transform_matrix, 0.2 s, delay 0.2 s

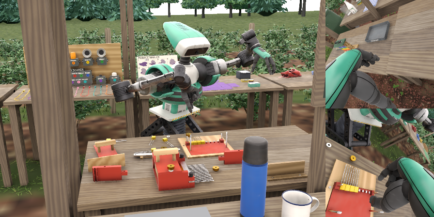R 378 -309 1046, 20 18 -96, -56 83 4, 24, tips 15 20 124, 15 74 125, 6 44 75, -10 40 66, -21 39 60. L 441 231 1153, 0 0 -100, -100 0 0, 96, tips 15 12 123, 21 -106 124, 4 -106 125, -13 -107 122, -28 -104 102. Base. Camera 1408 -1510 1505, -69 67 -28, 71 71 -3
right matrix: -0.806 -0.558 0.201 0.378 -0.530 0.829 0.178 -0.309 -0.265 0.037 -0.963 1.046; gripper: 0.024; thumb: 0.015 0.020 0.124; index: 0.015 0.074 0.125; middle: 0.006 0.044 0.075; ring: -0.010 0.040 0.066; little: -0.021 0.039 0.060
left matrix: 0.000 -1.000 -0.001 0.441 -1.000 0.000 -0.001 0.231 0.001 0.001 -1.000 1.153; gripper: 0.096; thumb: 0.015 0.012 0.123; index: 0.021 -0.106 0.124; middle: 0.004 -0.106 0.125; ring: -0.013 -0.107 0.122; little: -0.028 -0.104 0.102
base: 0.000 0.000 0.000

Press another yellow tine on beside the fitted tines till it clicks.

right matrix: -0.998 -0.024 0.053 0.324 -0.023 1.000 0.021 -0.382 -0.054 0.020 -0.998 1.048; ring: -0.010 0.040 0.065; little: -0.020 0.039 0.060
left matrix: 0.000 -1.000 -0.001 0.441 -1.000 0.000 0.000 0.231 0.000 0.001 -1.000 1.153
